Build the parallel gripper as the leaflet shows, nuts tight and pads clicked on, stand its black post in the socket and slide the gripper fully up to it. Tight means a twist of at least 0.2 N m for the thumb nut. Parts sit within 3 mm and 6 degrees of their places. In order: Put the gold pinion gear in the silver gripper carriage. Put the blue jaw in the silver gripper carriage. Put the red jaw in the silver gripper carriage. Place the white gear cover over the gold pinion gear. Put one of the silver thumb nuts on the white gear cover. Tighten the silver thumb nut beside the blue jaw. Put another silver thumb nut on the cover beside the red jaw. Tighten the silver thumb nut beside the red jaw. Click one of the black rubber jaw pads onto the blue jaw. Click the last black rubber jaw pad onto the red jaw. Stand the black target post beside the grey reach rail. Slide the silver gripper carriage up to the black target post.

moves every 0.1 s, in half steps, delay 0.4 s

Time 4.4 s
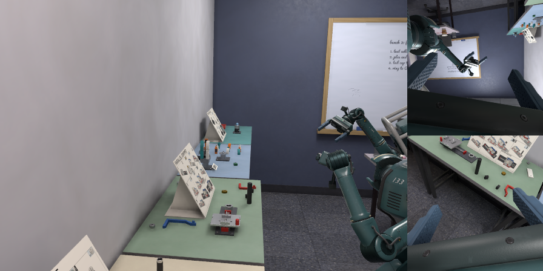C511 R663597737419549467447463576110e752629738 L627602604527533590412471537110e638647523

hold
R500498500 L500498500
R500490500e500490500 L500490500e500490500
R500480500e500480500 L500480500e500480500
R500470500e502468499 L500470500e500470500
R500462500e500462500 L500462500e500462500
R500452500e496456502 L500452500e498454501
R500448500e493454504 L500448500e496450502
R500458500e496460502 L500458500e498458501
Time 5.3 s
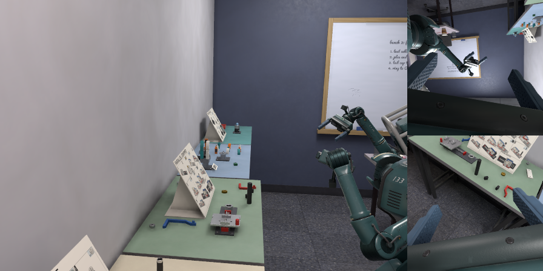C511 R663594737419549467447463577110e752626738 L627600604527533590412471537110e638643523

R500462500e500464500 L500462500e500462500
R500460500e500460500 L500460500e500462500
R500460500e500460500 L500460500e500462500
R500464500e500464500 L500464500e500464500
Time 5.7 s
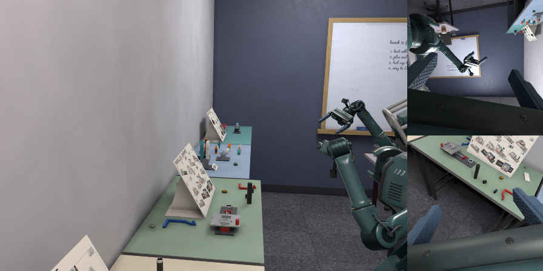C511 R663584737419549467447463577110e751617739 L627589604527533590412471537110e638634523

R500464500e500464500 L500464500e500464500
R500466500e502464499 L500466500e502466499
R500462500e502462499 L500462500e502462499
R500458500e500458500 L500458500e500458500
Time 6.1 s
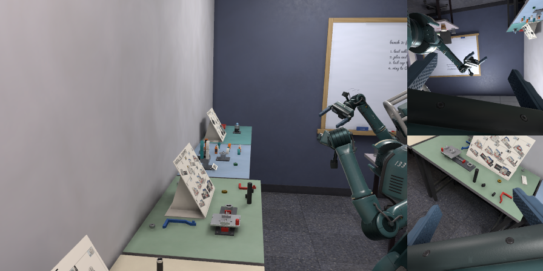C511 R663577737419549467447463577110e751610739 L627582604527533590412471537110e638628523

R500456500e500458500 L500456500e500458500
R500456500e500458500 L500458500e500458500
R500460500e502458499 L500460500e500460500
R500462500e502460499 L500462500e500462500
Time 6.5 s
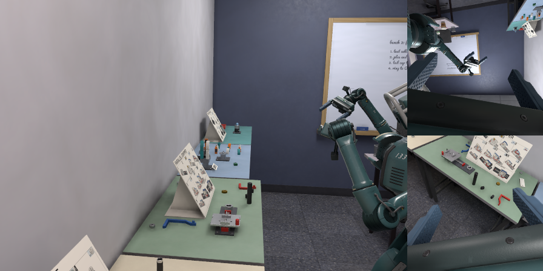C511 R663568737419548467447463577110e751600739 L627573604527533590412471537110e638617523

R500464500e500464500 L500464500e502464499
R500458500e500460500 L500458500e500458500
R500458500e500458500 L500456500e500458500
R500460500e502460499 L500460500e500460500
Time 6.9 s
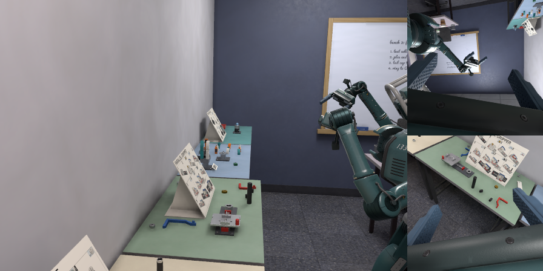C511 R663559737419549467447463577110e751591739 L627565604527533590412471537110e638609523

R500460500e500460500 L500460500e502460499
R500458500e500456500 L500458500e502458499
R500454500e500454500 L500454500e500454500
R500458500e504456498 L500460500e502458499
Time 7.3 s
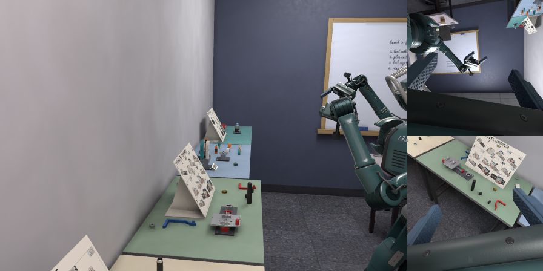C511 R663552737419549467447463577110e751585739 L627557604527533590412471537110e638602523

R500466500e507460496 L500468500e503464496
R500476500e507470496 L500476500e504474498
R500486500e504484498 L500486500e502486499
hold
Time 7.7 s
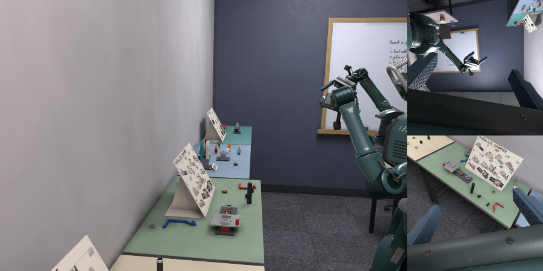C511 R663541737419549467447463576110e751574739 L627547604527533590412471537110e638591523

hold
hold
hold
hold
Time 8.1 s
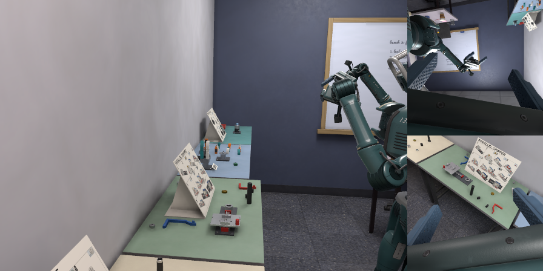C511 R663537737419549467447463576110e752569738 L627543604527533590412471537110e638587523

B504499500
B510497499
B519495499
B527492498
B535490498
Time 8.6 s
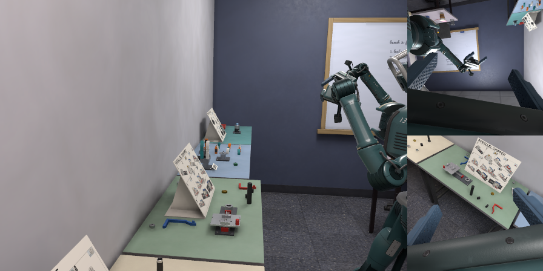C511 R663537737419549467447463577110e752570738 L627543604527533590412471537110e638588523

B542488497
B549486497
B554484497
B559483497
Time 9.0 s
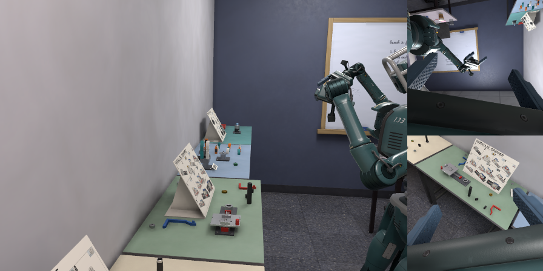C511 R655537740419548468448463577110e742570742 L618543607527533590412471537110e627588527

B563482496
B567481496
L498500501 B568480496
B570480496
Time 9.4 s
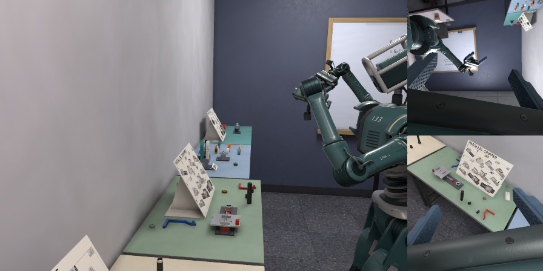C511 R639537747418548468448463577110e727570747 L601543614528533590412471538110e611587533

B571480496
B570480496
B568480496
B565481496
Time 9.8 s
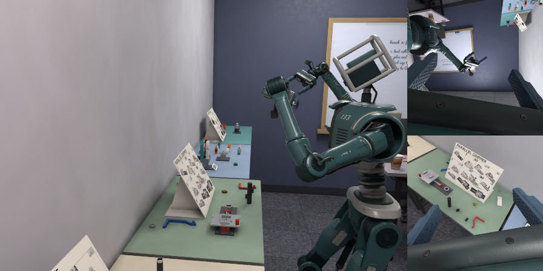C511 R610537759418549469449463578110e695569760 L570543627529533590413471539110e576587547

B560482496
B555484496
B550486497
R502500499 B544487497
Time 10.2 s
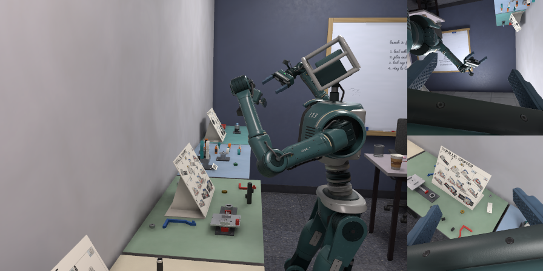C511 R582537771418549470450463578110e669569770 L541543639530533589413471540110e547587559

B538489498
B531491498
B523494499
B514496499
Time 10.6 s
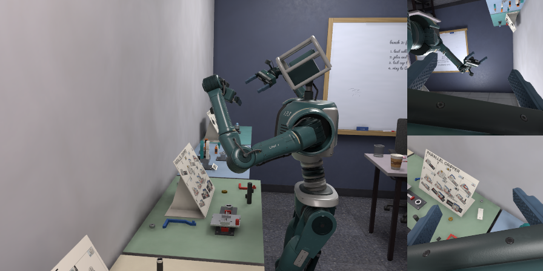C511 R562537781418549471451463579110e649569778 L519543649531533589414471541110e525587569

B506498500
hold
hold
hold
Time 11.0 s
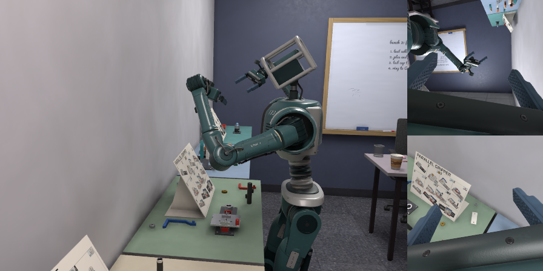C511 R551537786417549471451463579110e641570782 L508543654532533589414471542110e516587573

hold
hold
hold
R488536490499502494460
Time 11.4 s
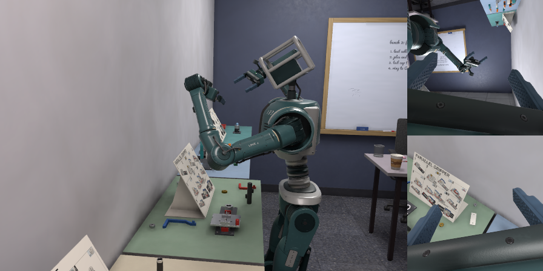C511 R550537786417549472451463579110e639570783 L507543655532533589414471542110e515587573

R474574479497504486460
R466598472496506482460
R464606471495508480460
R463610469497508479463
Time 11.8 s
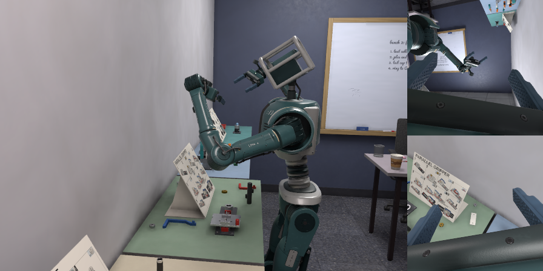C511 R550537786417549472451463579110e640570782 L507543655532533589414471542110e515587573

R464610468497508479500e506494495 Le500500500
R464608468497508479500
R465608470497510479500
R469608468497510479500
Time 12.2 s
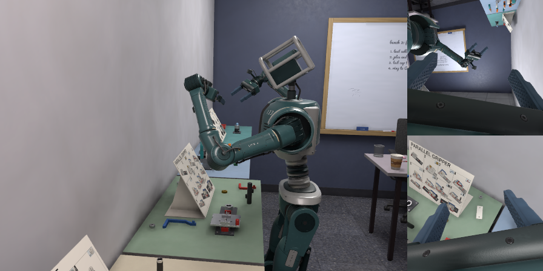C511 R542558780423559474451472583076e645570779 L507543655532533589414471542110e514587573

R473608464498510479500
R477608462498510479500e474478519
R481608461499510480500e460484524
R484610459499510480500
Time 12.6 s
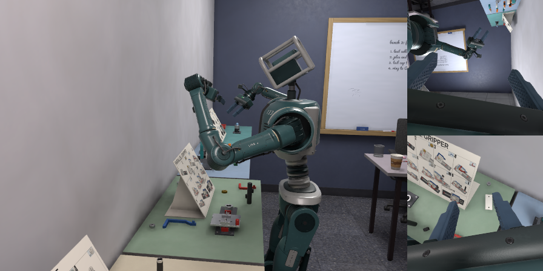C511 R536578775430568477452480586052e645568779 L507543655532533589414471542110e514587573

R490606456499510480500
R495604453499510480500
R499606452499512480500
R501606453499512480500
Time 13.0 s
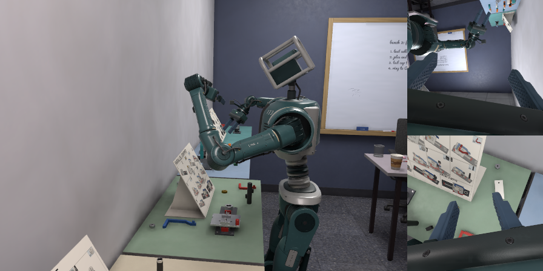C511 R530605766441579482457489590052e636562784 L507543655532533589414471542110e515587573

R503606452501512479500
R504606454501512479500
R504606454501512479500
R505608455502512481500
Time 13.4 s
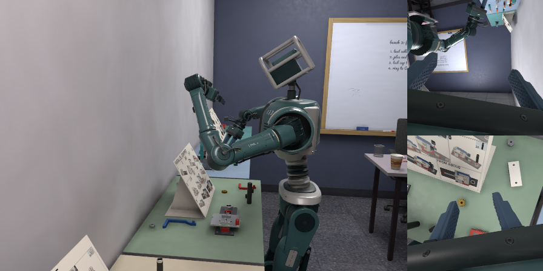C511 R528625758450585485463494593052e626561789 L507543655532533589414471542110e515587573

R504604462503512483500
R503590474504510485500
R501570484503508487500
R501540493
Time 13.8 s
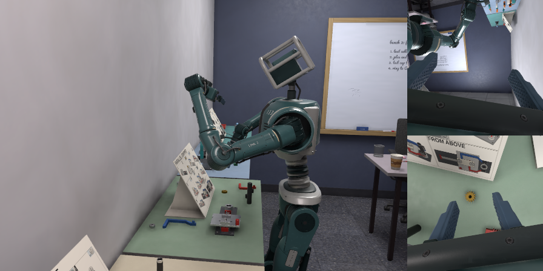C511 R529651746463592490471499596052e601571795 L507543655532533589414471542110e515587573

R501514497
hold
hold
R494524505500490500500e488502499
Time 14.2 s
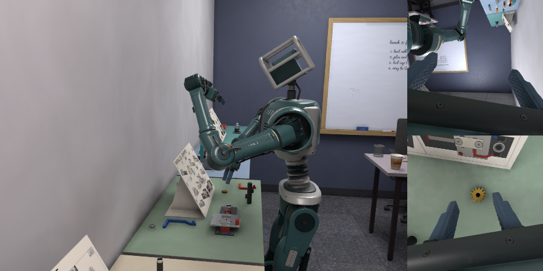C511 R529667741471595493478500598052e590579794 L507543655532533589414471542110e515587573

R488548508500482500500e478512495
R490556507500484500500e477518494
R499548503e484518495
R500528500
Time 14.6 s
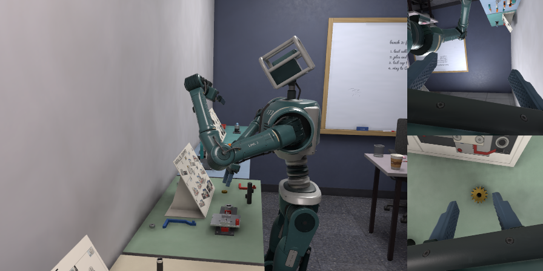C511 R529669741472596494478500598052e589580794 L507543655532533589414471542110e515587573

R500510500
hold
hold
R500502500498498501460
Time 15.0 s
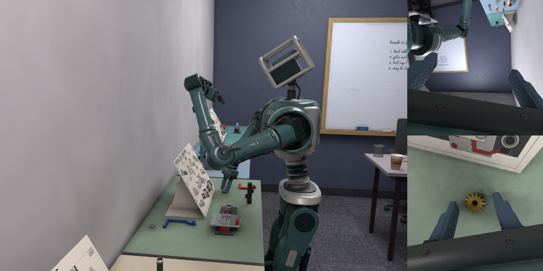C511 R527679742473596491469500595052e585584793 L507543655532533589414471542110e515587573

R500502500498498501460
R499502498500500500460
R500502496499500498460
hold
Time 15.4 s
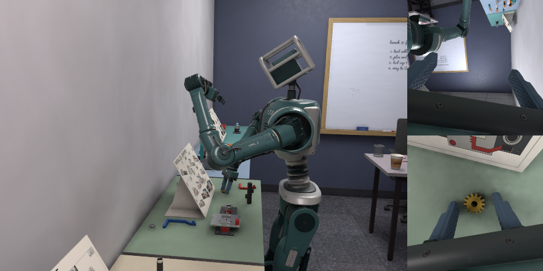C511 R528680742472596491469500595052e584584793 L507543655532533589414471542110e515587573

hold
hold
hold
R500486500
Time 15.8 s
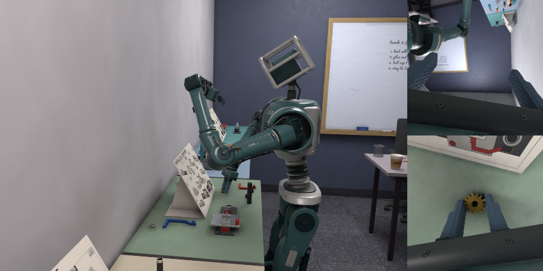C511 R527680742472596491468500595030e584584793 L507543655532533589414471542110e515587573

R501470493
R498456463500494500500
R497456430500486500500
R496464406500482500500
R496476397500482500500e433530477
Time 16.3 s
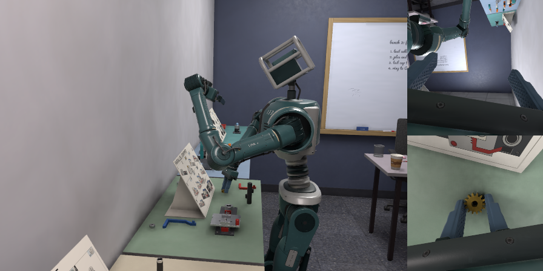C511 R527677741473596491468500595030e585583793 L507543655532533589414471542110e515587573

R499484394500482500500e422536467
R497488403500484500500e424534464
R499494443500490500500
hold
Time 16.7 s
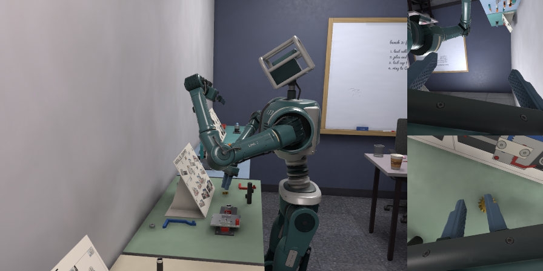C511 R527670726473596488460500591024e580585792 L507543655532533589414471542110e515587573

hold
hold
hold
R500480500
